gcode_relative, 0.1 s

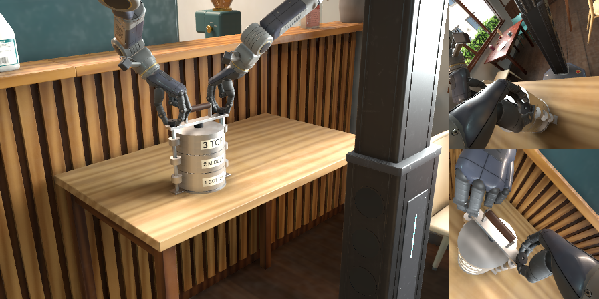R 480 -90 215, 0 0 -100, 98 20 0, 19, tips 12 30 123, 23 64 124, 6 64 124, -9 40 58, -21 40 53. L 491 83 216, 0 0 -100, 80 60 0, 18, tips 19 -30 124, 23 -65 125, 5 -62 124, -10 -41 57, -21 -40 52. Base. Camera -528 814 579, 70 -63 -34, -68 -74 -2

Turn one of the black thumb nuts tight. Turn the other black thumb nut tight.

T1 G91 G1 X0.7 Y-0.8 Z0.2 A0.3 B-0.4 C-2.5 S4.1
T2 G91 G1 X1.0 Y-0.1 Z-0.8 A-0.1 B-0.1 C-3.9 S3.5
T2 M100 (thumb) -2.2 0.5 0.6
T2 M100 (middle) 0.7 -1.2 1.0
T2 M100 (ring) -1.0 -0.7 -0.3
